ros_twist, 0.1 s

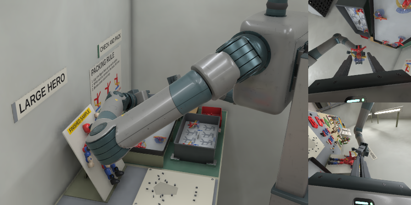R 486 -7 298, 0 100 9, 46 -8 88, 4. L 488 16 288, -9 -96 -27, 83 8 -55, 61. Base. Camera -278 1175 907, 51 -75 -41, -82 -57 2

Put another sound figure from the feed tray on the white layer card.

right_twist: {linear: {x: 0.000, y: 0.000, z: 0.000}, angular: {x: 0.00, y: 0.00, z: 0.00}}
right_gripper: {position: 0.000}
left_twist: {linear: {x: 0.000, y: 0.000, z: 0.000}, angular: {x: 0.00, y: 0.00, z: 0.00}}
left_gripper: {position: 0.051}
cmd_vel: {linear: {x: 0.000, y: 0.000}, angular: {z: 0.00}}
